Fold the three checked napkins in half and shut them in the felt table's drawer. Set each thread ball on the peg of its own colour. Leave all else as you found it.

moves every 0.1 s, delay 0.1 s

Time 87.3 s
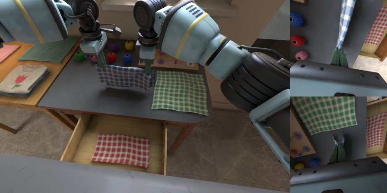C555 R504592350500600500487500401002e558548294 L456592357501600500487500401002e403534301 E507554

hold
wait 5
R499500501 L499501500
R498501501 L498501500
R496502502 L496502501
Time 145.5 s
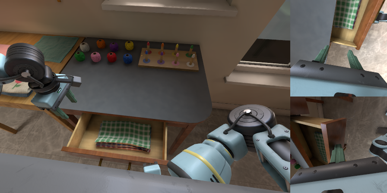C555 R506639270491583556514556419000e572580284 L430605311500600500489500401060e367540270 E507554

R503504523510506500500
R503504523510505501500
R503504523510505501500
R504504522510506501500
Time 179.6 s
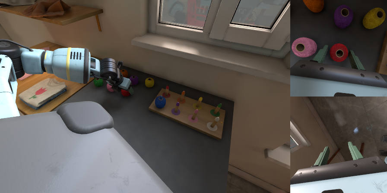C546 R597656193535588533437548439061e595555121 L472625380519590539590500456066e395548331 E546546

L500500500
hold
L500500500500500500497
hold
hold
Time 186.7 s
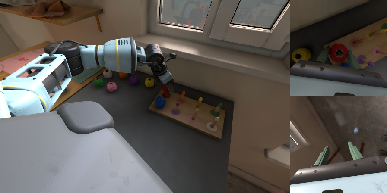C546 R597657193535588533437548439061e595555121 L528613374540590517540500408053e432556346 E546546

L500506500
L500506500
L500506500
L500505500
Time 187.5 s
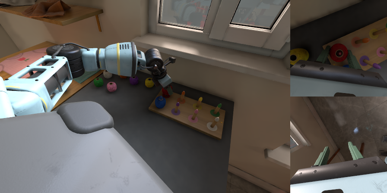C546 R597657193535588533437548439061e595555121 L528618374540590517540500408053e433558345 E546546

L500506500
L500505500
L500505500
L500504500
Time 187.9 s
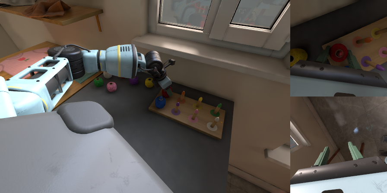C546 R597657193535588533437548439061e595555121 L528621374540590517540500408053e433559345 E546546

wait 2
L500500500
hold
L500500500500500500511
hold
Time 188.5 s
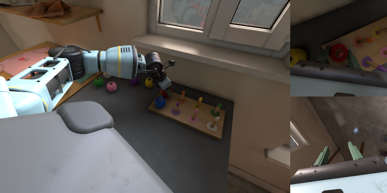C546 R597657193535588533437548439061e595555121 L528621374540590517540500408055e433559345 E546546

hold
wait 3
L500497500
L500494500
L500488500
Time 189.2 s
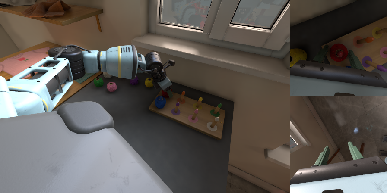C546 R597657193535588533437548439061e595555121 L528620374540590517540500408064e433559345 E546546

L500481500
L499474501
L497470501
L495470503
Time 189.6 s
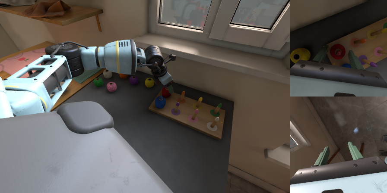C546 R597657193535588533437548439061e595555121 L528611374540590518540500408064e431555346 E546546

L492473506500499500503
L490481509500495500500
L489489509500490500503
L489496510500486500500
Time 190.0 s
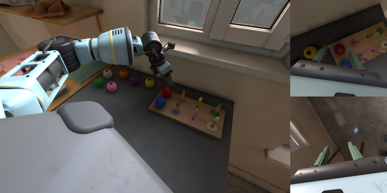C546 R597657193535588533437548439061e595555121 L524601377539590520545500411068e428552346 E546546

L489500510500484500500
L488501509500483501500
L488501509500484501500
L488501510500484500503
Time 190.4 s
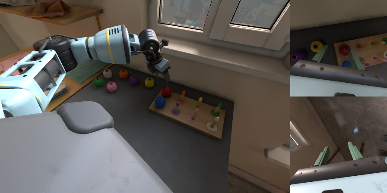C546 R597657193535588533437548439061e595555121 L519600381533590529566500425068e427552345 E546546

L487501510500484500500
L488501510500484500500
L488501509500484500500e498496500
L488503509500486500500
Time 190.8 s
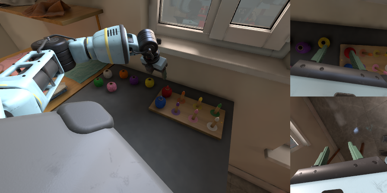C546 R597657193535588533437548439061e595555121 L513601386525590536582500443071e426551345 E546546

L487507510500488500500
L484515512500493501500
L483520513500497501500
L486520511
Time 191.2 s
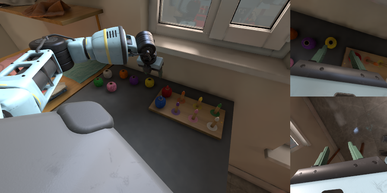C546 R597656193535588533437548439061e595555121 L507605391519590539590500456071e423552345 E546546

L489516508
L492510506
L496505504
L498503501
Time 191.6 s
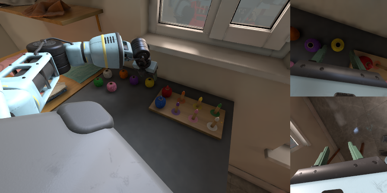C546 R597656193535588533437548439061e595555121 L503611394519590539590500456071e422554344 E546546

hold
hold
hold
L501501501
L501502502
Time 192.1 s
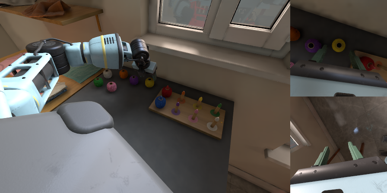C546 R597656193535588533437548439061e595555121 L502612394519590539590500456071e422554344 E546546

L502504503
L502507504500500499500
L503510506
L504511508
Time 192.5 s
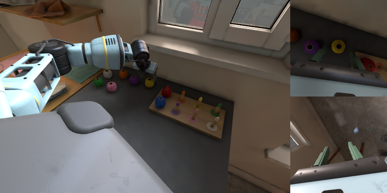C546 R597656193535588533437548439061e595555121 L503614396519590539590500456071e423555344 E546546

L504512508
L503513507500500500497
L502513504
L502513502
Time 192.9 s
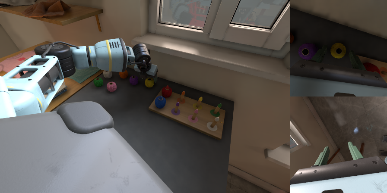C546 R597656193535588533437548439061e595555121 L505620399519590539590500456068e426557344 E546546

L501512501
L500510500
L500506500
L500503500
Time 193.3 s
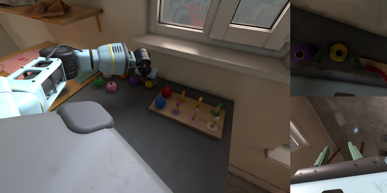C546 R597656193535588533437548439061e595555121 L505625399519590539590500456068e427559344 E546546

L500502500
hold
L500500500
hold
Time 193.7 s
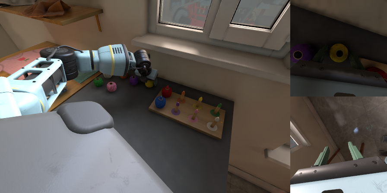C546 R597656193535588533437548439061e595555121 L505625399519590539590500456068e427559344 E546546

L500500500500500500497
hold
L500500500500500500497
L500500500500500500497
hold
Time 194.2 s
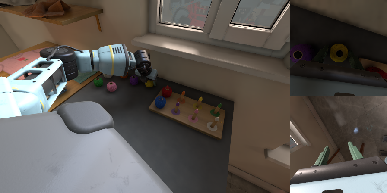C546 R597656193535588533437548439061e595555121 L505625399519590539590500456062e427559344 E546546

L500500500500500500497
hold
L500500500500500500497
hold
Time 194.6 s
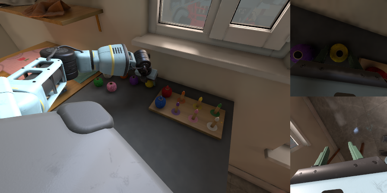C546 R597656193535588533437548439061e595555121 L505625399519590539590500456056e427559344 E546546

L500500500500500500497
hold
L500500500500500500497
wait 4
L500497499
L499494498
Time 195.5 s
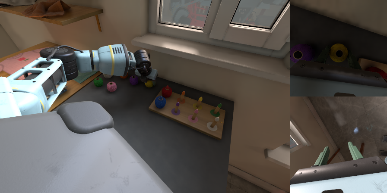C546 R597656193535588533437548439061e595555121 L505625399519590539590500456054e427559344 E546546

L498489496
L497485494
L496479492
L496475489e489487499
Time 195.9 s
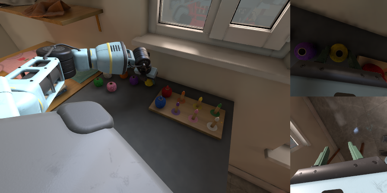C546 R597656193535588533437548439061e595555121 L504620397520590539590500456054e424557344 E546546

L498473487
L501473487
L502474487
L503475486500501500500
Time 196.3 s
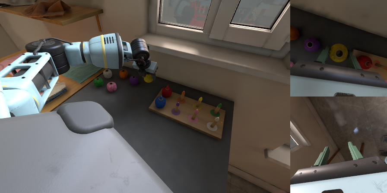C546 R597656193535588533437548439061e595555121 L504608392520590539590500456054e421552344 E546546

L506479486500502500500
L511483486500504500500
L519491486499506500500
L525497485499508500500
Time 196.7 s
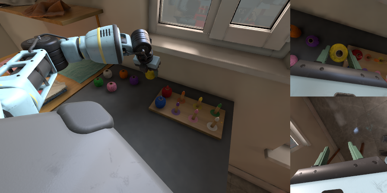C546 R597656193535588533437548439061e595555121 L507599385522590538588499452054e422551344 E546546

L527499486500509500500
L527500486501510500500
L527500485500510500500e519498504
L527500485500509500500
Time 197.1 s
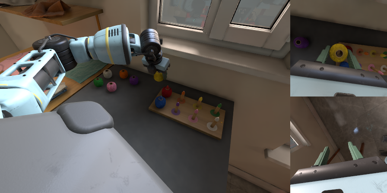C546 R597656193535588533437548439061e595555121 L519599379527590535580500440054e430551346 E546546

L527499486500509500500
L527500485500510500500
L527500485500510500500
L526500485500509500500
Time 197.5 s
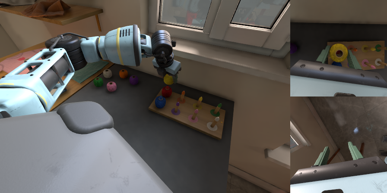C546 R597656193535588533437548439061e595555121 L531599372531590530570500429054e439552347 E546546

L526500485500509499500
L527500485500510499500
L527499486500510500500
L527499485500509500500
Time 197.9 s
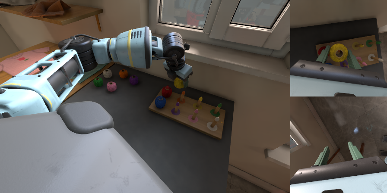C546 R597656193535588533437548439061e595555121 L543599365535590525559500419054e448553347 E546546

L527499485500509500500
L526500485500510500500
L526500485500509499500e522498497
L525501486500508499500
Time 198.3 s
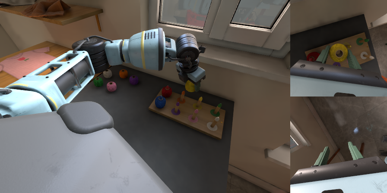C546 R597656193535588533437548439061e595555121 L555599359539590520547500412054e458553346 E546546

L521502488500506500500
L516505491500503500500
L511505494
L506504497
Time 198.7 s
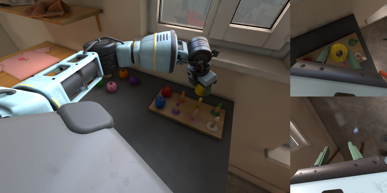C546 R597656193535588533437548439061e595555121 L564600354540590517540499408054e465554344 E546546

hold
L500500500
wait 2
L500500500
L500502500
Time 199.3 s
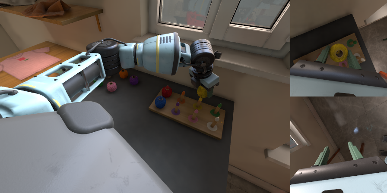C546 R597656193535588533437548439061e595555121 L565601353540590517540499409054e466554344 E546546

L500503500
L501503501
L501503501
L500504500
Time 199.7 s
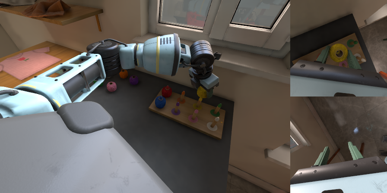C546 R597656193535588533437548439061e595555121 L565602354540590517540499409054e466555344 E546546

L500505499
L500506500
L500506500
L500506500
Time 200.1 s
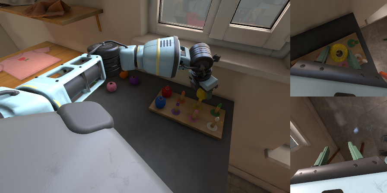C546 R597656193535588533437548439061e595555121 L565604354540590517540499409054e466556343 E546546

L500505500
L500505500
L500505500
L500506500
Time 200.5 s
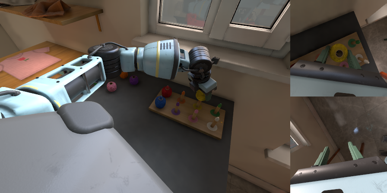C546 R597656193535588533437548439061e595555121 L565607354540590517540499408054e466557343 E546546

L500506500
L500505500
L500505500
L500506500
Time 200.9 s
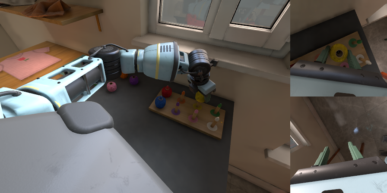C546 R597656193535588533437548439061e595555121 L565609354540590517540499408054e466558343 E546546

L500506500
L500505500
L500505500
L500506500
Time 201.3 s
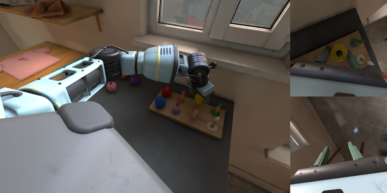C546 R597656193535588533437548439061e595555121 L565612354540590517540499408054e466559343 E546546

L500506500
L500505500
L500505500
L500506500
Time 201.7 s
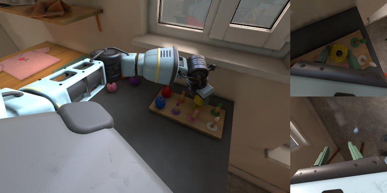C546 R597656193535588533437548439061e595555121 L565614354540590517540499408054e466560343 E546546

L500506500
L500506500
L500506500
L500505500
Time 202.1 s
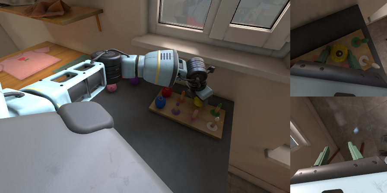C546 R597656193535588533437548439061e595555121 L565617354540590517540499408054e466562342 E546546

L500505500
L500506500
L500506500
L500505500
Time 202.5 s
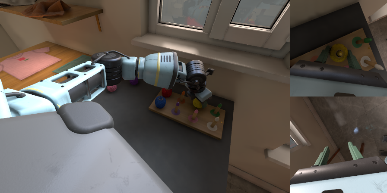C546 R597656193535588533437548439061e595555121 L565620354540590517540499408054e466563342 E546546

L500504500
hold
hold
hold
L500500500500500500511
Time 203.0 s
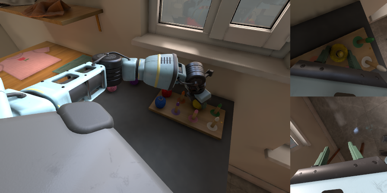C546 R597656193535588533437548439061e595555121 L565621354540590517540499408054e466563342 E546546

hold
hold
hold
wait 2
L500497500
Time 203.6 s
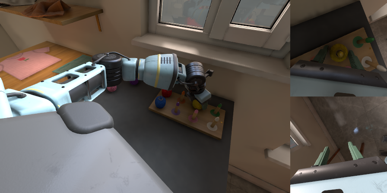C546 R597656193535588533437548439061e595555121 L565621354540590517540499408065e466563342 E546546

L500493500
L500487500
L499482500
L499475500
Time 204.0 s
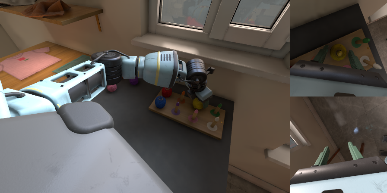C546 R597656193535588533437548439061e595555121 L565615354540590517540499408065e466561342 E546546

L498469501
L493468504
L488472507500500501503
L482483510500497501500
